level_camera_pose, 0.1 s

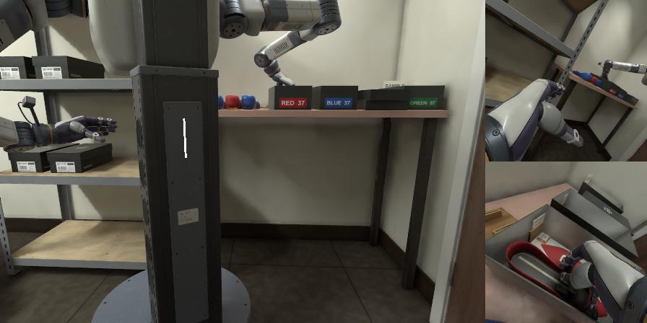R 194 1 1315, -1 98 17, 100 0 8, 1, tips 14 38 124, 24 54 125, 6 55 125, -10 42 56, -22 41 51. L -425 90 867, 95 23 19, 10 34 -94, 96, tips 15 12 123, 21 -106 124, 4 -106 125, -13 -107 122, -28 -104 102. Base. Camera 854, 0 21 98, 100 0 0
R549500579499598517600500508001t500500500i500500500m500500500r500500500l500500500 L394522467595523519510534406096t500500500i500500500m500500500r500500500l500500500 B500500500

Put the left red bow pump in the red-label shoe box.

R548493579499598518600500508011t500495500i500507500m500506500r500499502l500499501
